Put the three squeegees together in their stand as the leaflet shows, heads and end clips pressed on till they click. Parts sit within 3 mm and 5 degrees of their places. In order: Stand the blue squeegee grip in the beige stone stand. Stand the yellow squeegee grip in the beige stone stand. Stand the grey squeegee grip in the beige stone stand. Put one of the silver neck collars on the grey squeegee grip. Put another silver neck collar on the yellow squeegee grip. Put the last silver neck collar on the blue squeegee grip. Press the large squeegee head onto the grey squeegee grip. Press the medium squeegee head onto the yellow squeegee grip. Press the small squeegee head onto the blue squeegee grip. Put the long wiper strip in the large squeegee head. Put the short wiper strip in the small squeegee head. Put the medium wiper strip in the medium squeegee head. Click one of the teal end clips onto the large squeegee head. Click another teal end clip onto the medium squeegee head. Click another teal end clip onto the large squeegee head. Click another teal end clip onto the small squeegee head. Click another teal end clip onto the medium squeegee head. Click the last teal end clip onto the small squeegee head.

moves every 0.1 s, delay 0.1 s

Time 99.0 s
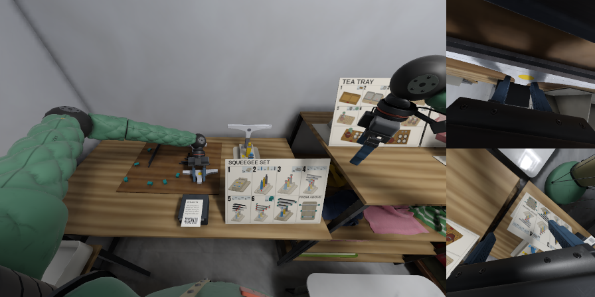C543 R607584333499600500434500425110e695546244 L469672367504567426600500505042e372571353

L499499499
L499499499500500500460
hold
hold
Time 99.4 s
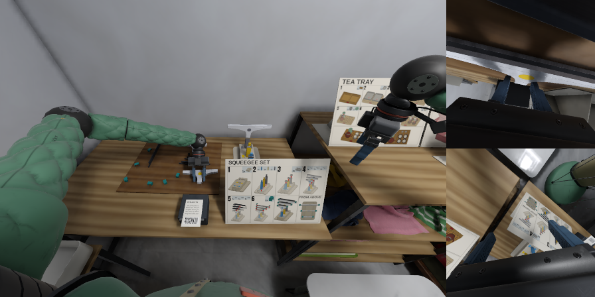C543 R607584333499600500434500425110e695546244 L469672367504567426600500505042e372571353

hold
hold
hold
L499498499
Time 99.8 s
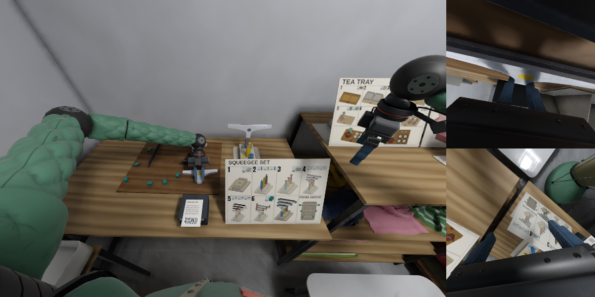C543 R607584333499600500434500425110e695546244 L469672367504567426600500505026e372571353

L499494499501500500500
L501489500502500500500
L506481503507500500500
L512474507512500500500
